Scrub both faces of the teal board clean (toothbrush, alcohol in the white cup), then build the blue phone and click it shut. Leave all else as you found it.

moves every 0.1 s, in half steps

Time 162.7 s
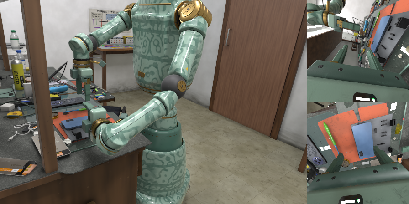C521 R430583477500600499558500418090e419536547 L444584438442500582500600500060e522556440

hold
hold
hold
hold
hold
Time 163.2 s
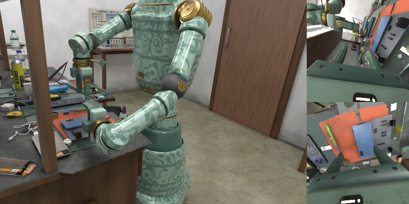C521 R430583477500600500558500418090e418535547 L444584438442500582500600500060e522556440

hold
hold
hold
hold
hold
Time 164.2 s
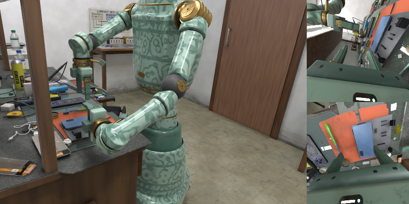C521 R430583477500600500558500418090e418535547 L444584438442500582500600500060e522556440

done
